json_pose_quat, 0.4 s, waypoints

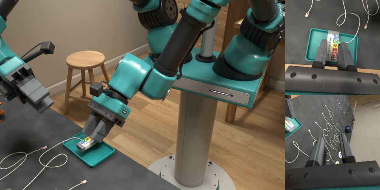R 731 -146 995, 14 93 -33, 36 26 89, 30. L 650 -81 867, 75 -18 -64, -24 -97 0, 24. Camera 1086 300 1330, -75 -41 -52, -48 88 0
{"right": {"position": [0.731, -0.146, 0.995], "rotation": [0.050, -0.193, -0.792, -0.576], "gripper": 0.030}, "left": {"position": [0.650, -0.081, 0.867], "rotation": [0.051, 0.899, -0.108, 0.421], "gripper": 0.024}}

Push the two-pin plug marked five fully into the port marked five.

{"right": {"position": [0.699, -0.168, 0.955], "rotation": [0.031, -0.179, -0.773, -0.608], "gripper": 0.050}, "left": {"position": [0.656, -0.072, 0.903], "rotation": [0.080, 0.926, -0.088, 0.358], "gripper": 0.000}}
